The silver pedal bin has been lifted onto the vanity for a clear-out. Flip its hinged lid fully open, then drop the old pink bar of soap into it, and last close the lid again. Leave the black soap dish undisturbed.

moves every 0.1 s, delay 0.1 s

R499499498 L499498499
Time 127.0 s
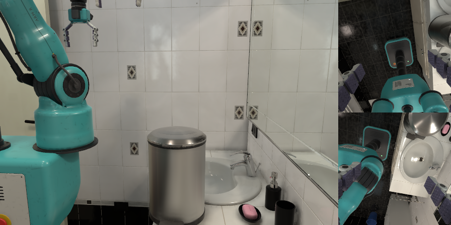C510 R459456472500600500600500492116e402435396 L399481558500600500600500492116e351431463

R499500498 L499500498
R499504498e501505500 L499504498e500506501
R499511499e501512500 L499511498e500513501
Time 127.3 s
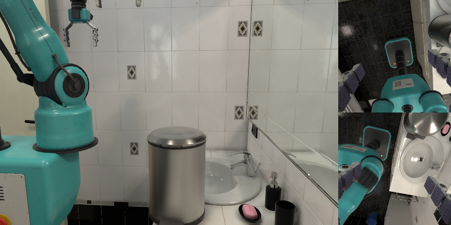C510 R459456472500600500600500492116e402435396 L399481558500600500600500492116e351431463

R499518499e501520500 L499518499e500521501
R499525499e501525500 L499525499e500526501
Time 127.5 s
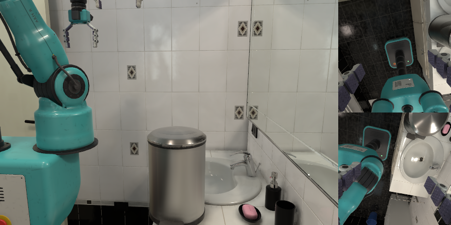C510 R459458472500600500600500492116e402436396 L399483558500600500600500492116e351432463

R499531499e499528498 L499531499e500528500
R499532498e499529498 L499532499e500528500
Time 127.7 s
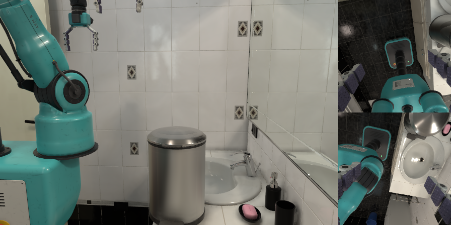C510 R459461472500600500600500492116e402440396 L399487558500600500600500492116e351436463

R498530498e499529498 L499529498e500528500
R498527498e500528499 L499527498e500528501
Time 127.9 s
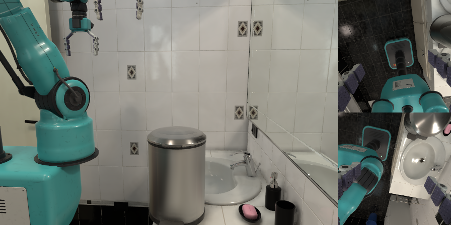C510 R459467472500600500600500492116e402445395 L399492558500600500600500492116e351441463

R499527498e501528500 L499527498e500528501
R499525499e501527501 L499526499e500528501
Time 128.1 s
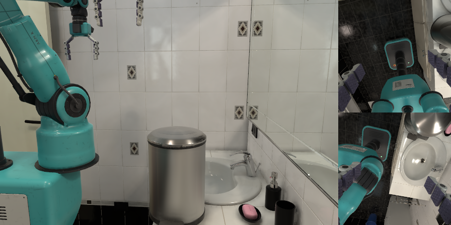C510 R459471472500600500600500492116e402450395 L399496558500600500600500492116e351445463

R499526499e501527500 L499526499e500528501
R499525499e501527501 L499525499e500528501
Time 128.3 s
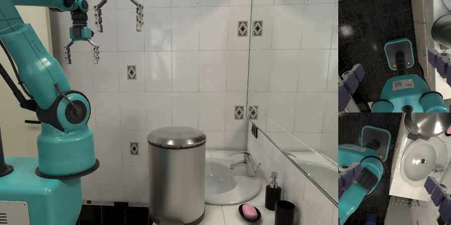C510 R459476472500600500600500492116e402454395 L399502558500600500600500492116e351450463

R499526498e501528500 L499525499e500528501
R499526498e500528500 L499526498e500528501
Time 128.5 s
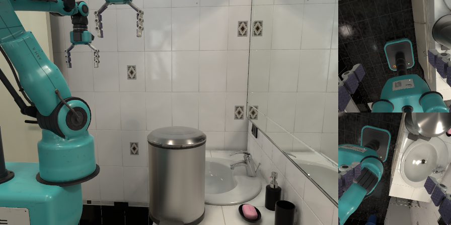C510 R459481472500600500600500492116e402458395 L399506558500600500600500492116e351454463

R499526498e501528500 L499526498e500528501
R499527498e500528500 L499527498e500528500
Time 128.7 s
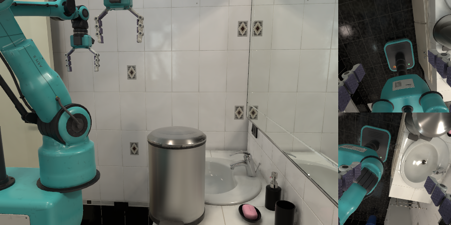C510 R459485472500600500600500492116e402463395 L399510558500600500600500492116e351459463

R499526499e501528500 L499526499e500528501
R499527499e501528500 L499526499e500528501
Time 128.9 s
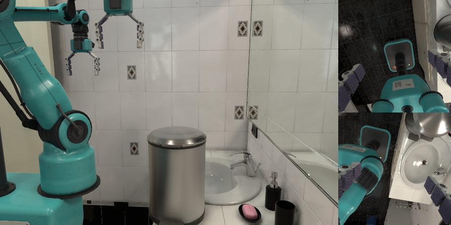C510 R459490472500600500600500492116e402467395 L399515558500600500600500492116e351463463

R499526499e501527500 L499526499e500528501
R499526498e501527500 L499525499e500528501
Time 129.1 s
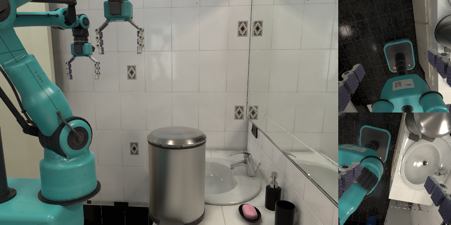C510 R459494472500600500600500492116e402472395 L399519558500600500600500492116e351467463

R499523498e501527501 L499523499e500528501
R499518498e502524503 L499518499e501527502
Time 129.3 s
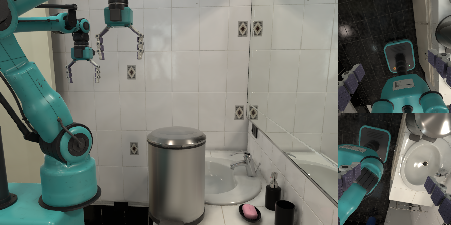C510 R459499472500600500600500492116e402476395 L399524558500600500600500492116e351472463

R499510499e503517503 L499511499e501519502
R499504499
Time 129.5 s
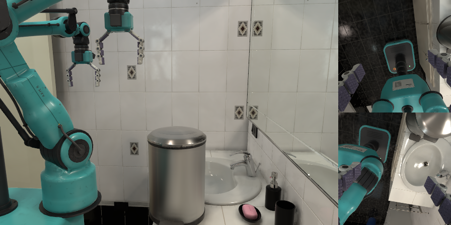C510 R459502472500600500600500492116e402480395 L399527558500600500600500492116e351476463

hold
hold
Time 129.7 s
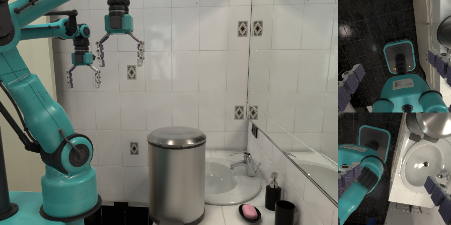C510 R459503472500600500600500492116e402482396 L399528558500600500600500492116e351479463

R500500499500500500497 L499500497500500500495
R505503502 L502501494500500498500
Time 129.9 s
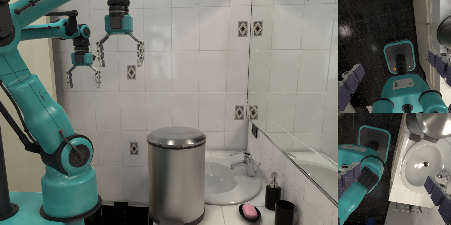C510 R459503472500600500600500492116e402482396 L399529558500600500600500492116e351479463

R513506507501500500494 L505503490499501496491
R526512514502500500500 L511507482498501492500
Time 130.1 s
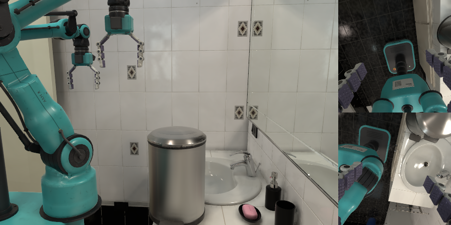C510 R459504472500600500600500492113e402482396 L399529558500600500600500492111e351479463

R538517521503500499500 L517511475497502489495
R548522526503500499497 L521514469497502487500
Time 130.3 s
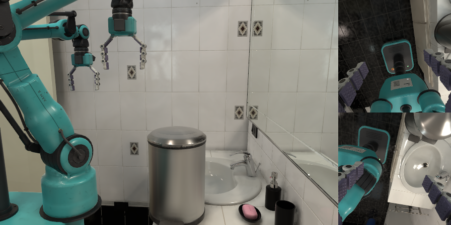C510 R462505474500600501600500492110e402482398 L400530556504600499600496491105e350478461

R553524528504500499494 L524515466497502485495
R556525529504500499500 L525516464496502485500
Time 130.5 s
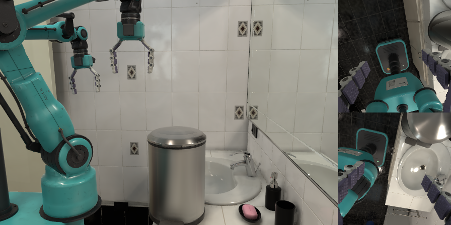C510 R469509478500600502600501492107e404480403 L403532551510599497599489490100e349477458

R557526528504500499497 L525516463496502484495
R558527524504500499500 L524516463496503484500
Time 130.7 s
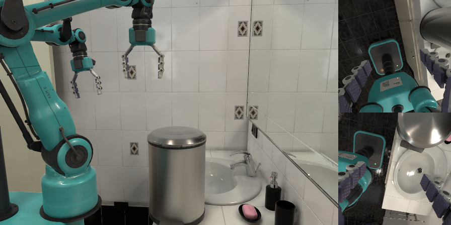C510 R478513483500600504600501492104e406477408 L408535546518598495598481489095e347475453

R559528519504500499497 L524516464496503484495
R560529514505500499500 L524516463495503484500
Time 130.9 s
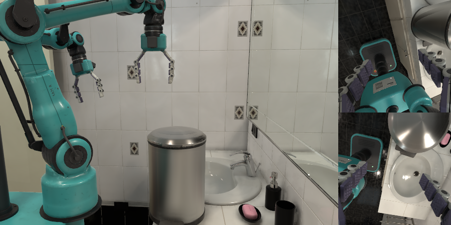C510 R488517488499600506600501492101e410476414 L412538540527596493595473489089e345475450

R561529511505499499497 L525516463495502484496
R561530509505499499500 L525516463495502484500
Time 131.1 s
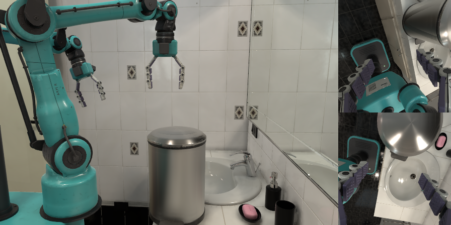C510 R497522490499600508600501492097e415474419 L416541534535593490593464488084e343474446

R562530507505499499497 L524515464496503484495
R561530507505500499500 L524515464496503484500
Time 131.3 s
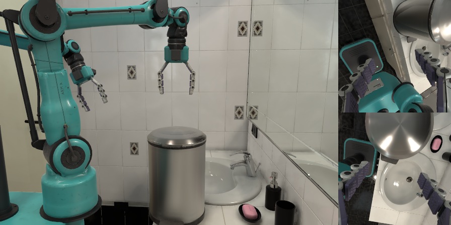C510 R507527492499599511600502493094e420473424 L420544529543590487589456488079e342474443

R561530507505500499500 L524515464496503484495
R560531507505500499500 L524516464496502484500
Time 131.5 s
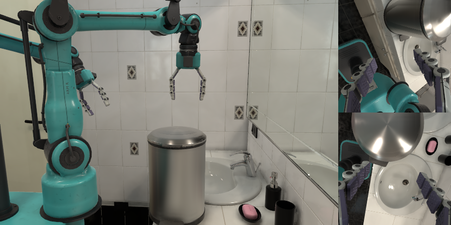C510 R518533493499599514600502493091e427473428 L424546523550585485585448487074e340473441

R559533507504500499496 L524516464495503484497
R554537506504500499500 L525516468496503484500
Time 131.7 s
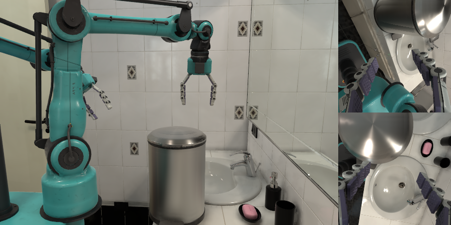C510 R525536494499599516600502493091e434474432 L427549519555581483581442488069e339473439

R549543506504500499500 L526515472496503484497
R543549506503501498500 L528515478496503484500
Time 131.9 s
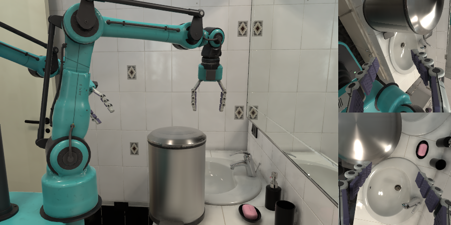C510 R537544496499598519600502493087e442475436 L432552512564574480574434488066e339473439

R538554506503501498497 L529515482496502484496
R535557505503501498500 L530515486496502484500
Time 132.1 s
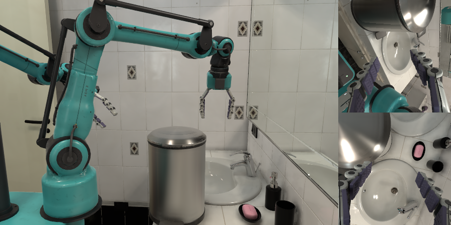C510 R545551497499598521600502493087e448477438 L437555508570568477567427488063e340473440

R533559505503501498500 L530516487496503484497
R533559504503501498500 L531515487496503484500
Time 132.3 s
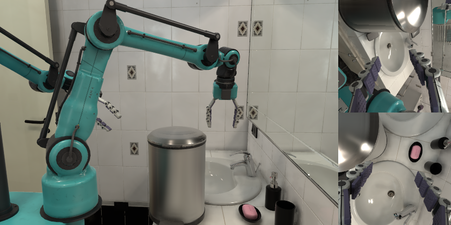C510 R551561498500597522600501493084e454479441 L442558506575561475561421490059e342474443

R533559505503501498497 L531515487497503484496
R533558505502502498500 L531515487497502484500
